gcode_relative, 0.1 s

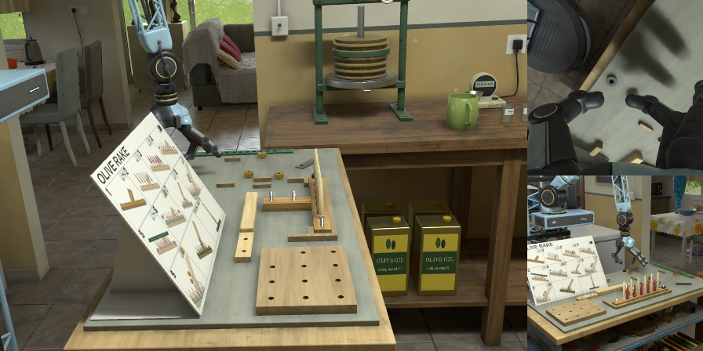R 485 251 64, 1 0 -100, 81 58 1, 32, tips 0 -29 158, 30 124 157, 0 26 160, -30 124 157. Base. Camera 835 -1228 565, -6 94 -34, 100 5 -5

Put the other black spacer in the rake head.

G91 G1 X-1.0 Y0.1 Z0.2
